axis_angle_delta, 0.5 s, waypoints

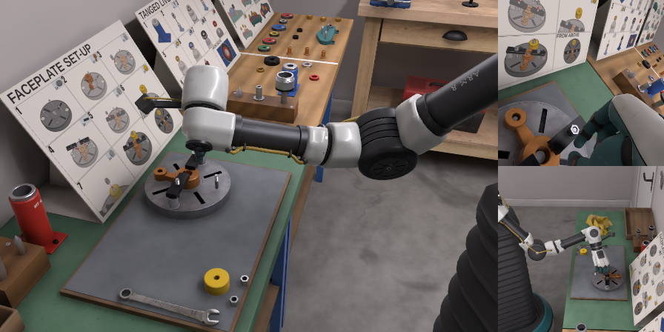R 472 -519 99, 0 0 -100, -5 -100 0, 0, tips 16 38 122, 16 58 124, 7 44 66, -10 41 59, -21 40 53. Base. Camera 520 268 633, -15 -80 -58, -98 19 0

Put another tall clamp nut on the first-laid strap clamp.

position: -0.5 2.7 0.2; rotation: 0.00 0.01 1.00 13.2; gripper: 1.1; thumb: -0.1 -1.0 0.2; index: -0.1 0.7 0.2; middle: -0.1 0.0 0.6; ring: 0.0 -0.1 0.5; little: 0.0 -0.1 0.5
base: 0.0 0.0 0.0
